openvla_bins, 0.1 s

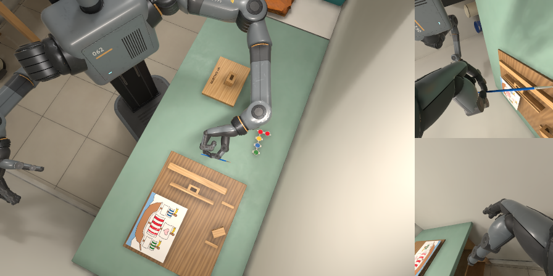R -584 150 722, 73 57 37, -53 82 -22, 96, tips 17 -13 122, 29 106 124, 6 107 125, -18 107 121. L 4 65 751, -35 93 12, 90 37 -25, 0, tips 17 -38 107, 24 -50 109, 6 -44 69, -13 -41 61. Camera 1654, 1 -26 -97

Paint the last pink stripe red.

128 128 128 128 128 128 255 128 128 128 128 128 128 128 128 128 128 128 128 120 135 126 125 128 128 1 128 128 128 128 128 128 128 128 128 128 128 128
